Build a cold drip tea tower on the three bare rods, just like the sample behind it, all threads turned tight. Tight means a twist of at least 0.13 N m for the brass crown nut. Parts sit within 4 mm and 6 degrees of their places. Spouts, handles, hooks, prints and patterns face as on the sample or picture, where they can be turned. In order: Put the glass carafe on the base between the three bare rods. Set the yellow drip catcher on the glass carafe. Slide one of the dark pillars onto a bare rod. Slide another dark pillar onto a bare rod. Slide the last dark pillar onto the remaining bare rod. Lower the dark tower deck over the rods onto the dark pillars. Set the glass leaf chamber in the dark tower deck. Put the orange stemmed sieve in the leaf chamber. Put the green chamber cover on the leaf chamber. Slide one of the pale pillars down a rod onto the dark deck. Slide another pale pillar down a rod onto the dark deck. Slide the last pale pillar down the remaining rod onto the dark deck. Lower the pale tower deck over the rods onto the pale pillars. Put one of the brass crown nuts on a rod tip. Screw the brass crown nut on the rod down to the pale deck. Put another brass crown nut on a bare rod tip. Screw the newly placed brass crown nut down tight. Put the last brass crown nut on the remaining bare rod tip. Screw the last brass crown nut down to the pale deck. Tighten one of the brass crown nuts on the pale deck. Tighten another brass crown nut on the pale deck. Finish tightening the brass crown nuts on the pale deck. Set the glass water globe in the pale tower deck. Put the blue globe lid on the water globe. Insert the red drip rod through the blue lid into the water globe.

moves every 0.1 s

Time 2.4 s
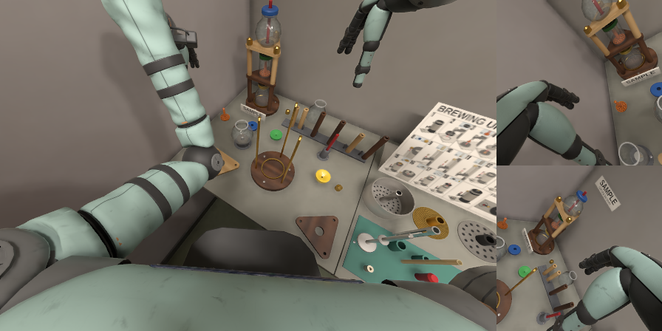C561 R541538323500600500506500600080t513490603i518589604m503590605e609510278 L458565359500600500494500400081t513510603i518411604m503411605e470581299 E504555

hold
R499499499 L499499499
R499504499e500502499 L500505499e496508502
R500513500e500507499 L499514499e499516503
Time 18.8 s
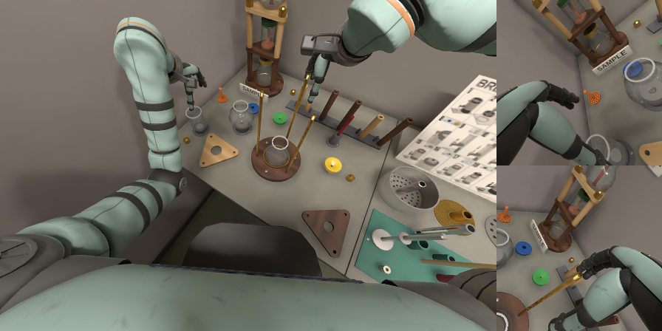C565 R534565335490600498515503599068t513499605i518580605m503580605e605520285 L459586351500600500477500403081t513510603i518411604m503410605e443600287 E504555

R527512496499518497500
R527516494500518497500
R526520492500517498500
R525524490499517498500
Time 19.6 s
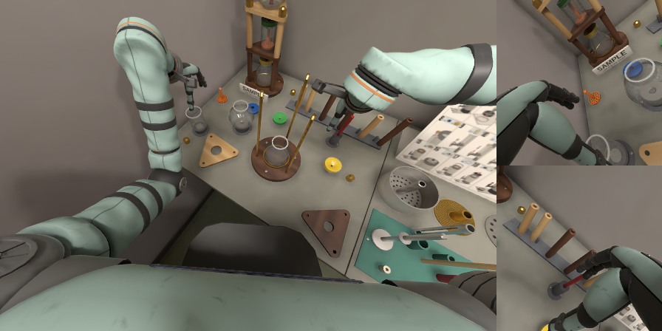C565 R557587327496600501564502576068t513499605i518580605m503580605e611525281 L459586351500600500477500403081t513510603i518411604m503410605e443600287 E504555

R519539481499518498500e498512505
R518541481500518498500e496507507
R517541481500516498500e493506509
R514539482499514498500e491508511
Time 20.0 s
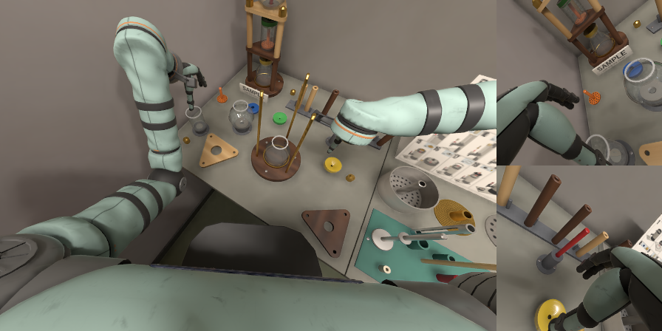C565 R566606319499600501582500557068t513499605i518580605m503580605e610529283 L459586351500600500477500403081t513510603i518411604m503410605e443600287 E504555

R511535485499512499500e490510511
R507526490500508499500e491507510
R503517495500504499500e491504509
R500508497e496501505
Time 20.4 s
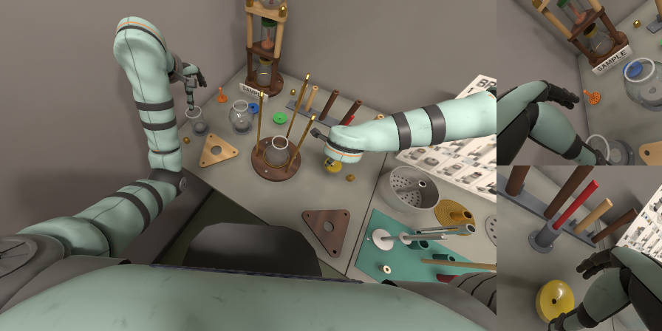C565 R570619315500600500589499546068t513499605i518580605m503580605e606532288 L459586351500600500477500403081t513510603i518411604m503410605e443600287 E504555

hold
R499499499
hold
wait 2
L499498498
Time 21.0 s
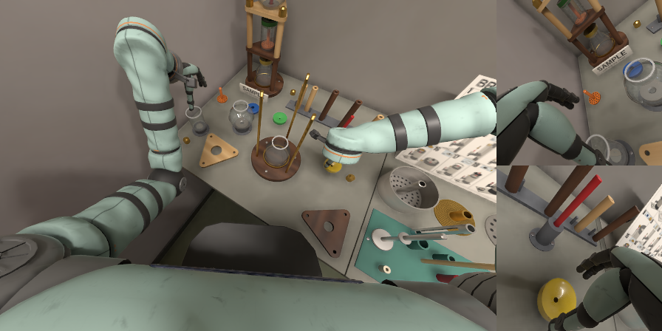C565 R570620314501600500589499545068t513499605i518580605m503580605e606532288 L459586351500600500477500403081t513510603i518411604m503410605e443600287 E504555

L499497497
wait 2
L500498499
hold
R500501499
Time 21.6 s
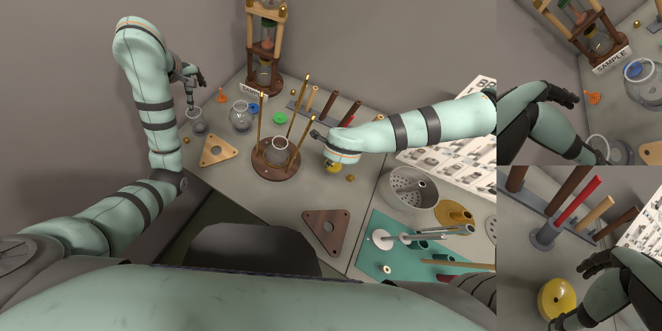C565 R570620314501600500589499545068t513499605i518580605m503580605e606532288 L459585351500600500477500403081t513510603i518411604m503410605e443600287 E504555

R500507499500500501500
R500512499
R500513499e494505506
R500512499e492502507
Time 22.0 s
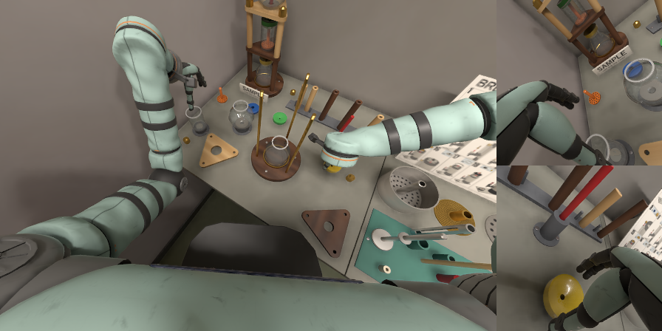C565 R570624314500600500589500545068t513499605i518580605m503580605e605535289 L459585351500600500477500403081t513510603i518411604m503410605e443600287 E504555

R499508499
R499504499
hold
R500499499
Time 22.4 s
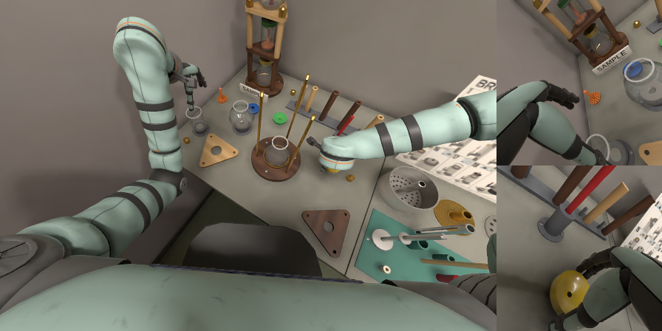C565 R570628315500600500589500545068t513499605i518580605m503580605e603536290 L459585351500600500477500403081t513510603i518411604m503410605e443600287 E504555

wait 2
Rt500504500i500495500m500495500
hold
Rt500504500
Rt500504500i500495500m500495500
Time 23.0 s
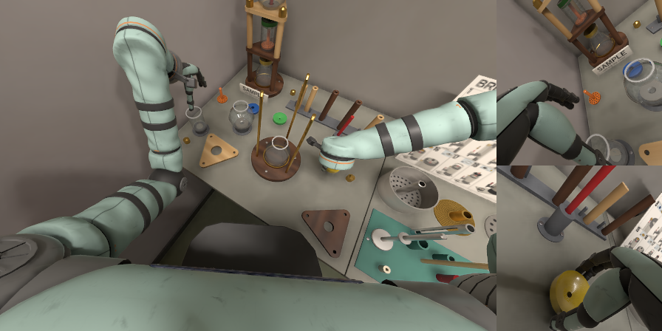C565 R570628315500600500589500545061t513502605i518576605m503576605e603536290 L459585351500600500477500403081t513510603i518411604m503410605e443600287 E504555

Rt500504500i500495500m500495500
Ri500495500m500495500
Rt500504500i500495500m500495500
Rt500499500i500501500m500495500
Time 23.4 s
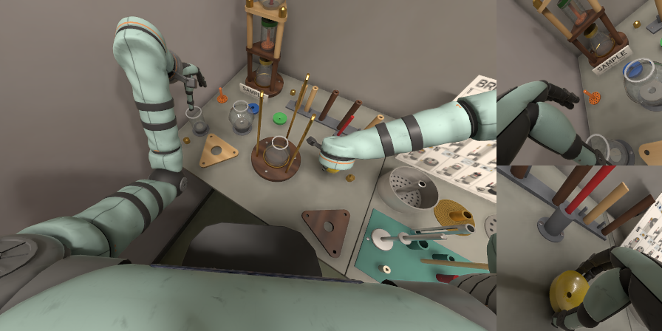C565 R570628315500600500589500545052t513505605i518570605m503569606e603536290 L459585351500600500477500403081t513510603i518411604m503410605e443600287 E504555

Ri500499500m500499500
Rt500507500i500496500m500499500
Rt500515499i500491499m500498499
Rt501519499i500490499m500496499
R499494499t501517499i500490499m500495499
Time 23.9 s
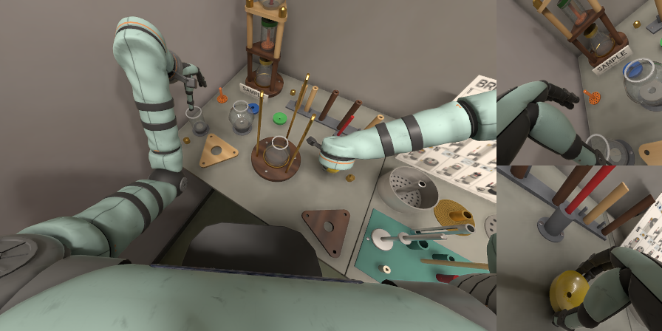C565 R570628315500600500589500545050t513507605i518569605m503569605e603536290 L459585351500600500477500403081t513510603i518411604m503410605e443600287 E504555

R499486499t501517498i499488499m500493499
R499476500
R499466500
R497458501
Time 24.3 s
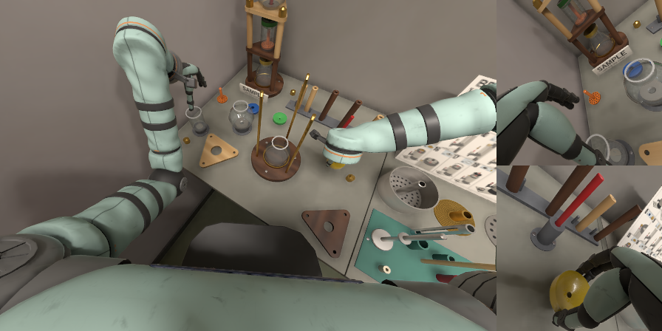C565 R569618315499600500589500546049t513507605i517569605m503569605e605529288 L459585351500600500477500403081t513510603i518411604m503410605e443600287 E504555

R495451503500499500500
R491448506
R487448510500498499500
R480451513500497499500
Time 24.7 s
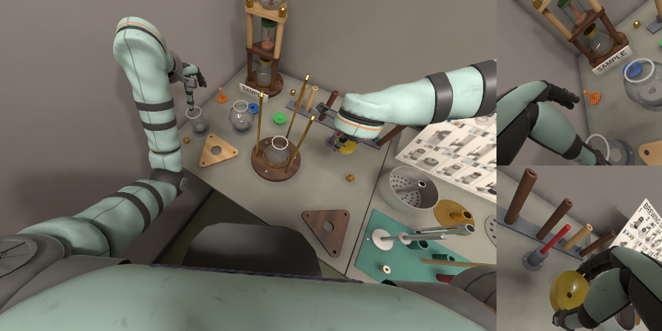C565 R567599317499600500588500547049t513507604i517569605m503569605e605515284 L459585351500600500477500403081t513510603i518411604m503410605e443600287 E504555

R473456515500497500500
R466462514500497500500
R459468510500496500500
R453474502500496500500
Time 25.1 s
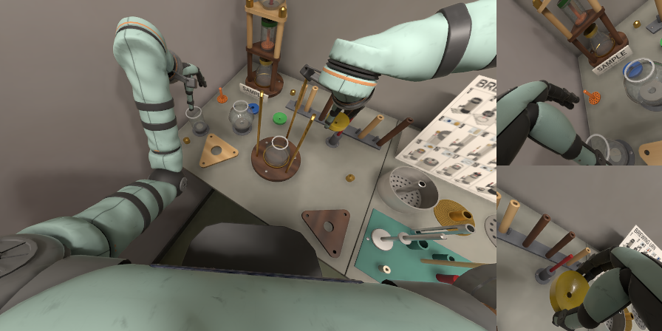C565 R551579324500600500585500552049t513507604i517569605m503568605e594506287 L459585351500600500477500403081t513510603i518411604m503410605e443600287 E504555

R451479493500497500500
R451487489500496500500
R453496490500494500500
R461510495500492500500
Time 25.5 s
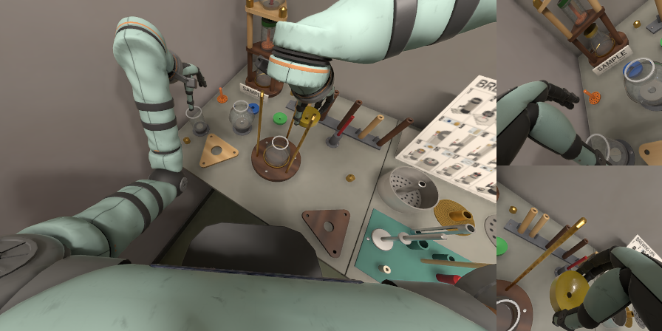C565 R532574321500600500582500557049t513507604i517569605m503568605e577502293 L459585351500600500477500403081t513510603i518411604m503410605e444600287 E504555

R472527503500491501500e478522518
R484538506500492501500e487530518
R494542505500495501500e490530515
R499536502e494527511
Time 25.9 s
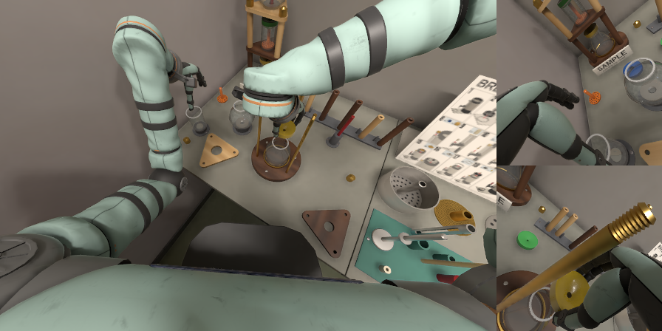C565 R521587322501600500575500566049t513507604i517569605m503568605e569512300 L459585351500600500477500403081t513510603i518411604m503410605e444600287 E504555

R500525499501499500500e497521508
R500514499
R500505499
hold
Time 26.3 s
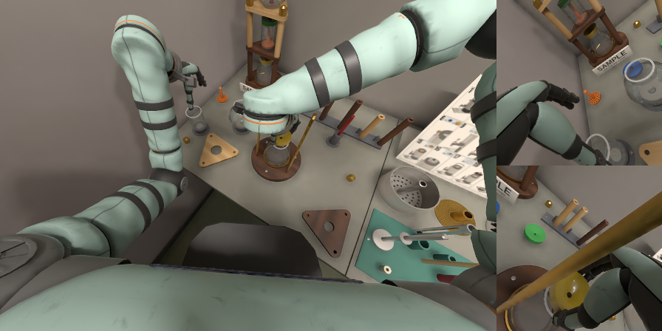C565 R521597322501600500574499567049t513507604i517569605m503568605e567517303 L459585351500600500477500403081t513510603i518411604m503410605e444600287 E504555

R501499499
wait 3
R501498499
R502498499
hold
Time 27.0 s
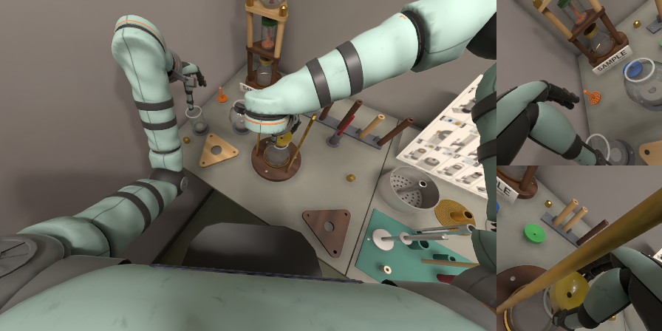C565 R521597322500600500574500567049t513507604i517569605m503568605e568517302 L459585351500600500477500403081t513510603i518411604m503410605e444600287 E504555

hold
hold
R499502498500500501500
R499506498
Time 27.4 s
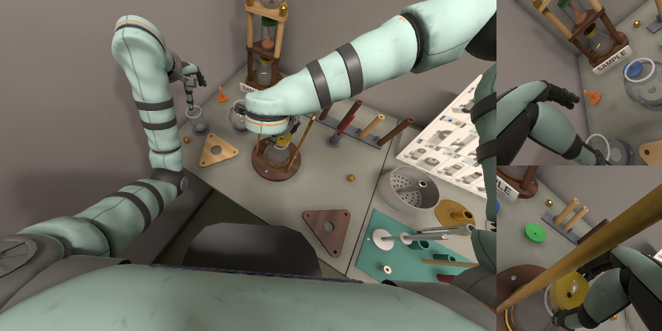C565 R521597322500600500574500567049t513507604i517569605m503568605e568518303 L459585351500600500477500403081t513510603i518411604m503410605e444600287 E504555

R500507499
R501507499
R501506499
R500505499
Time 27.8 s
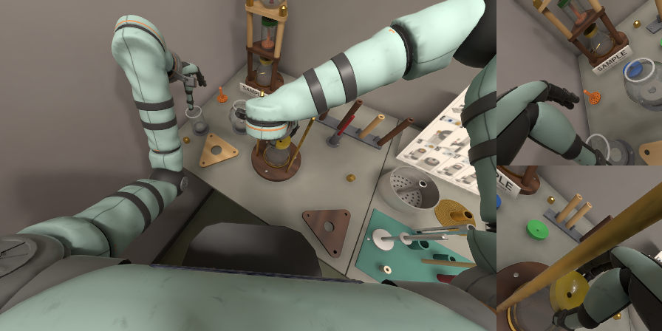C565 R521601322500600500575500567049t513507604i517569605m503568605e567520303 L459585351500600500477500403081t513510603i518411604m503410605e444600287 E504555

R500503499
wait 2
Rt500509500i500494500m500497500
Rt500500501i500499500m500499500
Rt500499500i500501500m500501500
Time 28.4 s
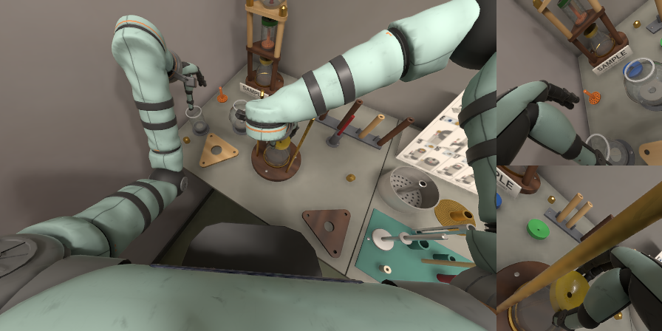C565 R521602322500600500574500567051t513506605i518569605m503569605e567521304 L459585351500600500477500403081t513510603i518411604m503410605e444600287 E504555

Rt500499500i500502500m500502500
Rt500499500i500503500m500503500
Rt500498500i500503500m500503500
Rt500493500i500509500m500510500
Rt500495500
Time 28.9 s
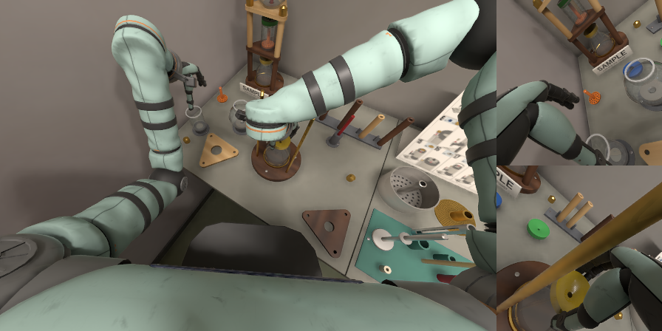C565 R521602322499600500574500567059t513502605i518574606m503573606e567521304 L459585351500600500477500403081t513510603i518411604m503410605e444600287 E504555

hold
Rm501502500
R500496499
R500491499
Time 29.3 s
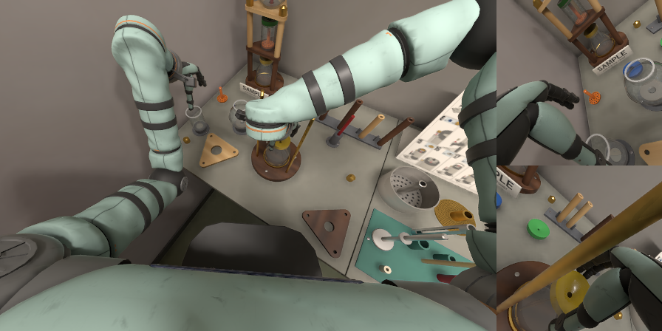C565 R521602322499600500574500567069t512498605i518580605m503580606e567521304 L459585351500600500477500403081t513510603i518411604m503410605e444600287 E504555

R500487499
R500487499
R501491499499500500500
R501495499
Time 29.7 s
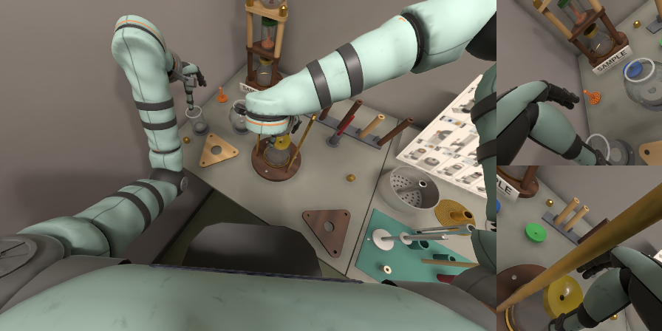C565 R521597322499600500574501567069t512498605i518580605m504580606e568518303 L459585351500600500477500403081t513510603i518411604m503410605e444600287 E504555

hold
hold
hold
Rt500499500i499501500m500495499
Rt500497500i498504500m500480493
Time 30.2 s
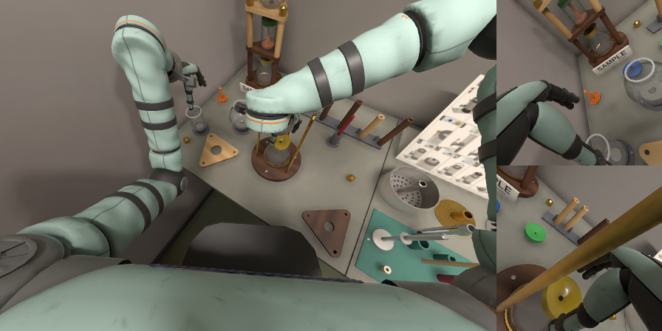C565 R521597322499600499574501567068t512498605i517581605m504577605e568518302 L459585351500600500477500403081t513510603i518411604m503410605e444600287 E504555

Rt500493499i496507499m501462476
Rt500492499i496507499m501464463
Ri497505499m503477465
Rm502492479
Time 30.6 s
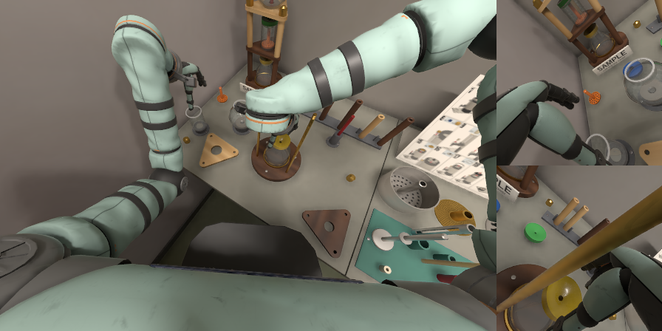C565 R521597322499600499574501567060t512490603i513588604m505538568e568518302 L459585351500600500477500403081t513510603i518411604m503410605e444600287 E504555

Rm500498492
Rm500499497
hold
R500497499t500507501i500493501m500500499
R500490499501500500500t500513501i500487501
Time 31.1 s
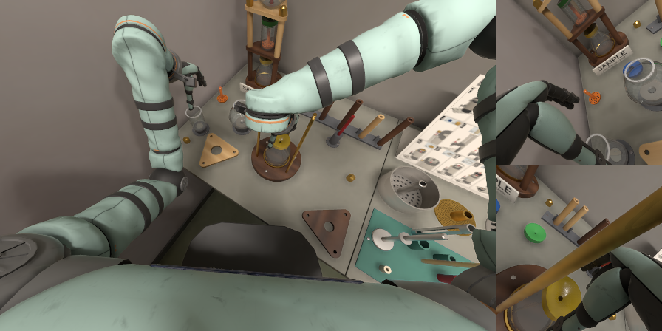C565 R521596322499600499574501567055t513493604i513585605m505536563e568517302 L459585351500600500477500403081t513510603i518411604m503410605e444600287 E504555

R501481498t500516501i500484501
R501469496501501501500t500513500i500486500
R501460496502502501500t500512500i500487500
R503457496503501501500t500503500i500498500
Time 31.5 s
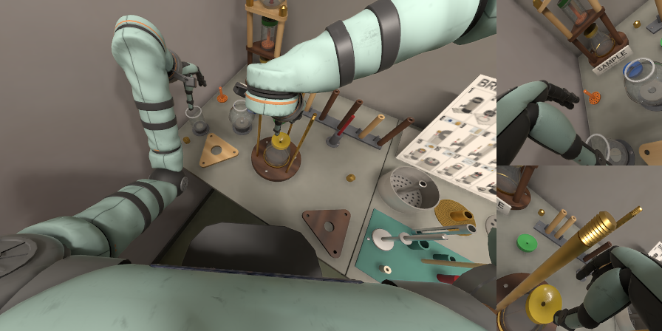C565 R521585321498600502575500566032t513508604i513569605m505536563e571509299 L459585351500600500477500403081t513510603i518411604m503410605e444600287 E504555

R506458496504501502500t501514499i501488499m500500499
R513471500505501504500t500501500i500498500m500500499e522488487
R522485506506501505500t500503500i500495500m499500500e531499489
R531496515507500506500t500504500i500495500m500500501e540508488
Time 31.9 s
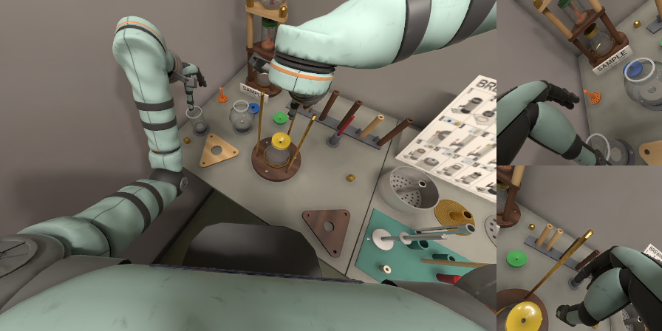C565 R527572323493599509576499565023t513514604i513563605m505537562e581502293 L459585351500600500477500403081t513510603i518411604m503410605e444600287 E504555

R538503522507498508500t502522495i502479495m500500498
R541506526506496508500t500501500i499500500m501500500
R540506528506496508500t500497501i499506501
R539507529506495508500m500500501
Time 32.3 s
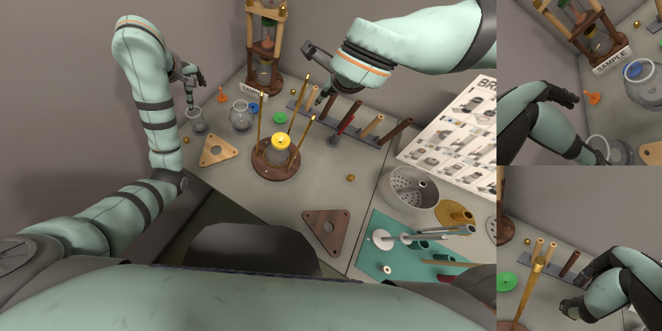C565 R546575336478596519572503569016t513519604i513559605m506536562e601510284 L459585351500600500477500403081t513510603i518411604m503410605e444600287 E504555

R538507531507494507500
R536509533508494507500
R533511534508493508500
R531512536508493508500
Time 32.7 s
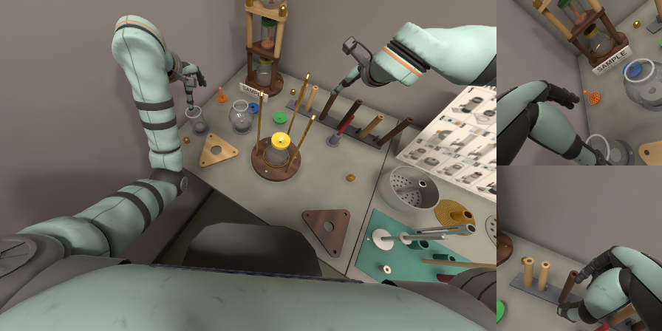C565 R561579352465590526564503577020t513516605i513562605m505536562e614519275 L459585351500600500477500403081t513510603i518411604m503410605e444600287 E504555

R528514536509492508500
R523516533508492507500
R518517528507494506500
R510517518505496504500
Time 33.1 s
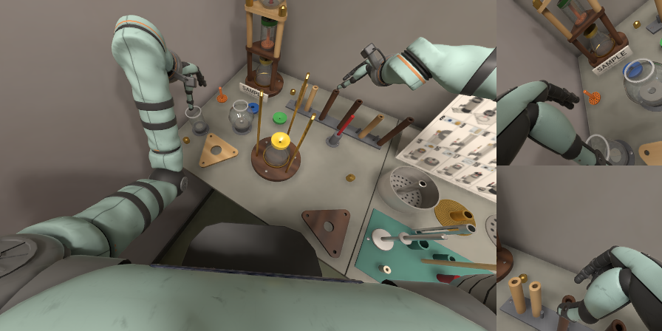C565 R571587366453583530556501583020t513516605i513562605m505536562e618528273 L459585351500600500477500403081t513510603i518411604m503410605e443600287 E504555

R503514509503498502500
R500507503502499501500
hold
hold
hold
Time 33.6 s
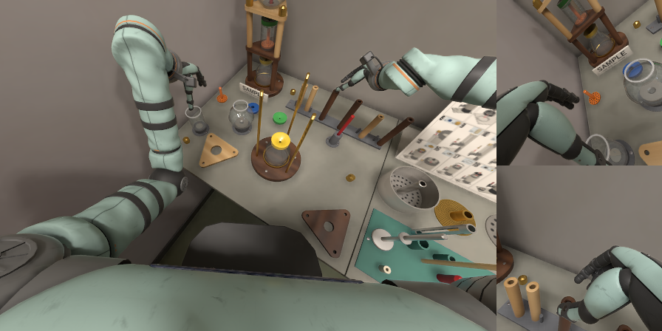C565 R571590367452582531554500584020t513516605i513562605m505536562e618532274 L459585351500600500477500403081t513510603i518411604m503410605e444600287 E504555

hold
hold
R498498499
R497498499
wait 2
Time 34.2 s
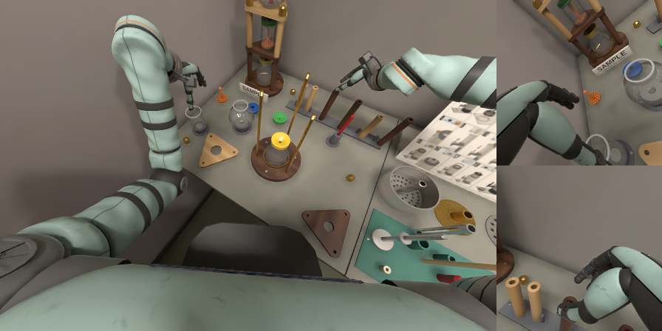C565 R571590367452582531554500584020t513516605i513562605m505536562e618532274 L459585351500600500477500403081t513510603i518411604m503410605e444600287 E504555

hold
R499505499500501500500
R499513499
R500516499
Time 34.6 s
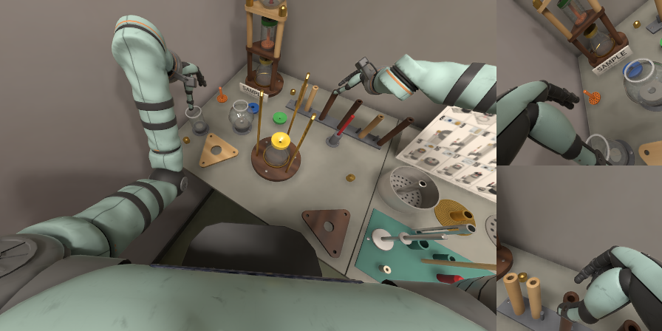C565 R571593367452582531555500584020t513516605i513562605m505536562e618534275 L459585351500600500477500403081t513510603i518411604m503410605e444600287 E504555

R499518499
R499518498
R499517498e497509505
R499513499
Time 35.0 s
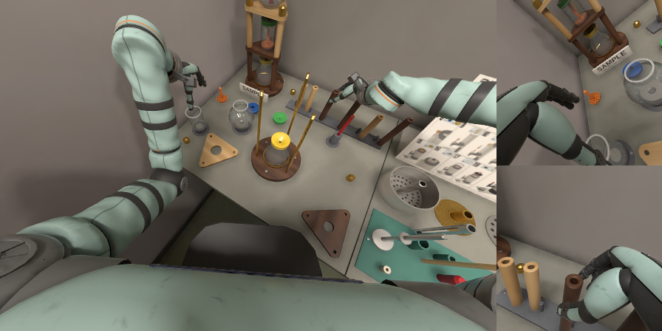C565 R571603367452582531555500584020t513516605i513562605m505536562e617538276 L459585351500600500477500403081t513510603i518411604m503410605e444600287 E504555

R499508499
R499503499
R499500499
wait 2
Rt500506500i500497500
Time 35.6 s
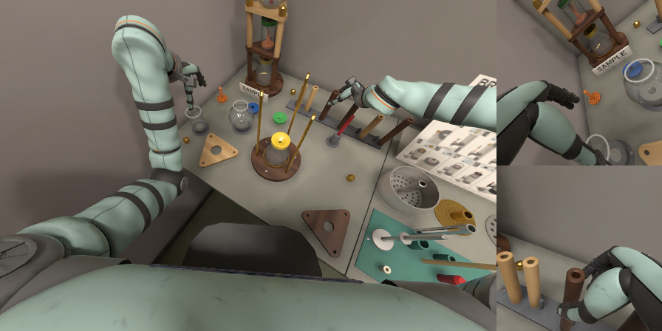C565 R571605367452582531555500584020t513516605i513562605m505536562e617540277 L459585351500600500477500403081t513510603i518411604m503410605e444600287 E504555

Rt500508500i500495500
R500498499i500495500
Rt500506500i500495500
Rt500506500i500495500
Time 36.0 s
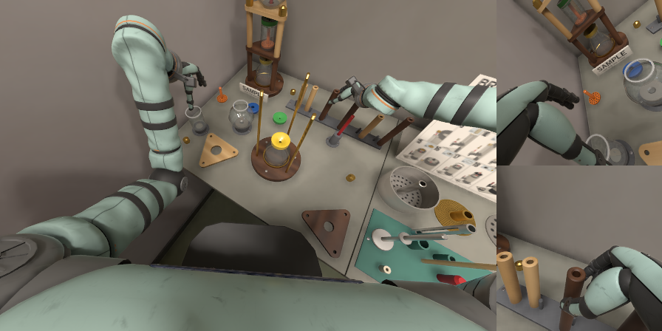C565 R571605367452582531555500584011t513523605i513558605m505536562e617540277 L459585351500600500477500403081t513510603i518411604m503410605e444600287 E504555

Rt499506500i500494500
Rt500502499i500498499
Rt500507497i501493498m500500499
Rt501513495i502488496m500500497
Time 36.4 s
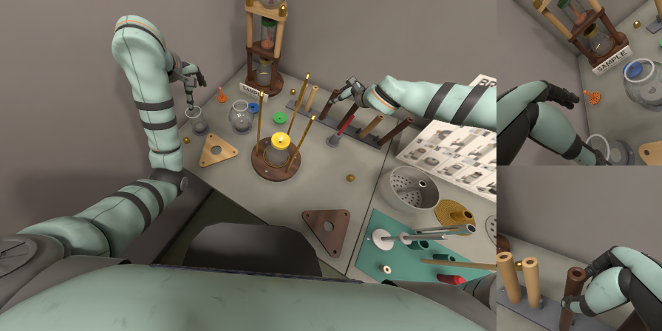C565 R571605367452582531555500584008t513526605i513556606m505536562e617540277 L459585351500600500477500403081t513510603i518411604m503410605e444600287 E504555

Rt501516494i502485495
R499497499m500500497
R499491498t501514495m500500497
R499484498
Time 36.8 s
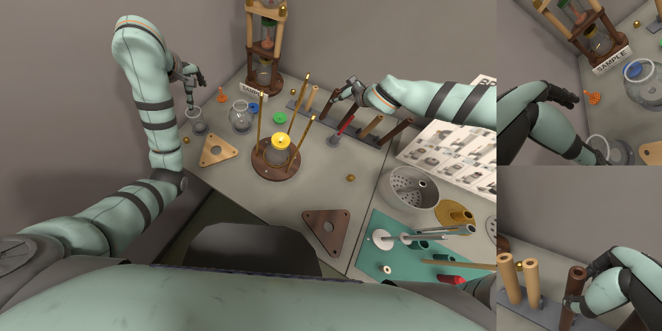C565 R571603367452582531555500583006t513527604i512555605m505537558e617539276 L459585351500600500477500403081t513510603i518411604m503410605e444600287 E504555

R499479499t502514496m500500497
R497476498
R491472495500498500500
R485468492500497500500m500500498
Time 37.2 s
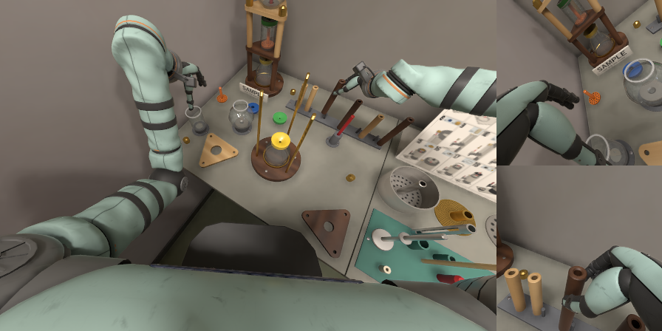C565 R569594366452582531554500584006t513527604i513555605m505537556e618533275 L459585351500600500477500403081t513510603i518411604m503410605e444600287 E504555

R479462489500496500500
R475458486500495500500
R473457484500494500500t501514495m500501498
R474456484500493500500e496479497
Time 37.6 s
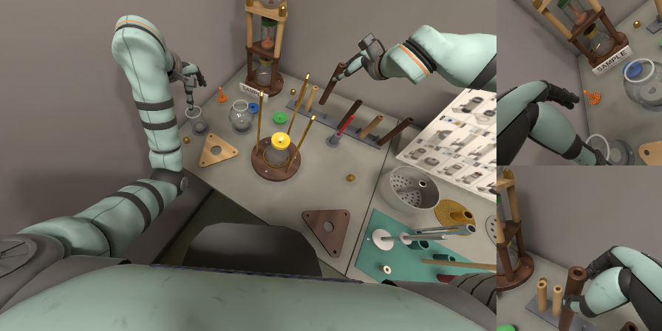C565 R561579362450582528549500587006t513527604i513555605m506537554e618525272 L459585351500600500477500403081t513510603i518411604m503410605e444600287 E504555

R476455485500493500500e496478496
R478454485500493500500e497481495
R480454484500492500500e497482494
R480454484500491500500
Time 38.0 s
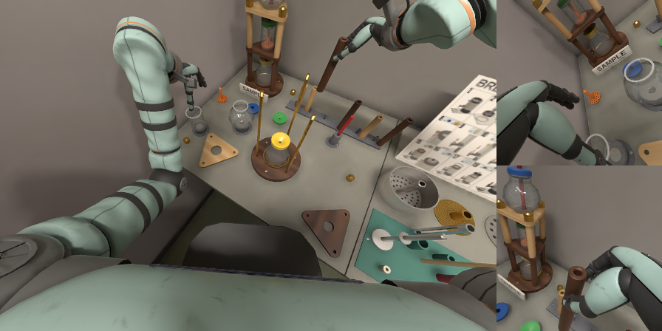C565 R550557354447582522538499593006t513527604i513555605m506538552e617516269 L459585351500600500477500403081t513510603i518411604m503410605e443600287 E504555

R480455482499490500500
R479456480500489500500
R477458479500488501500
R475463477500487501500
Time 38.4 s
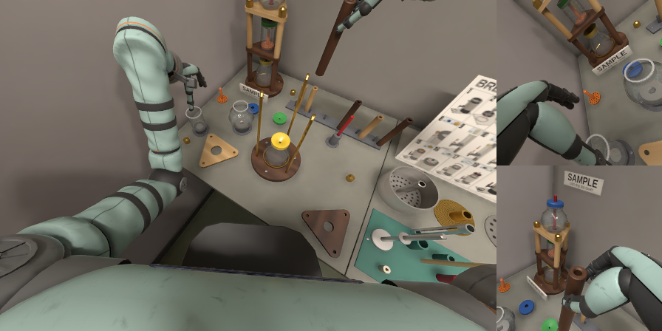C565 R540538346444582513522500597006t513527604i513555605m506538552e615509267 L459585351500600500477500403081t513510603i518411604m503410605e443600287 E504555

R476471478500488500500
R479480481500489500500
R485493487500493500500
R491502492500496500500
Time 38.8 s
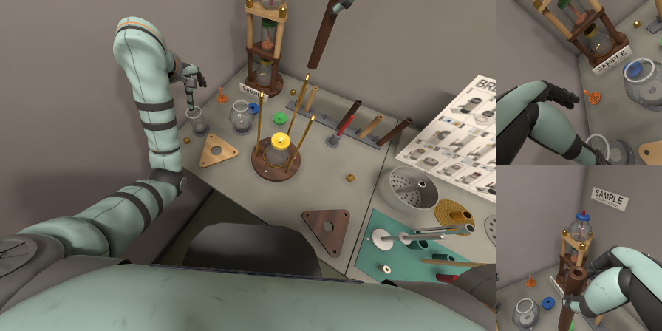C565 R532530338443582504507500600006t513527604i513555605m506538552e614507267 L459585351500600500477500403081t513510603i518411604m503410605e443600287 E504555

hold
hold
R500499499
hold
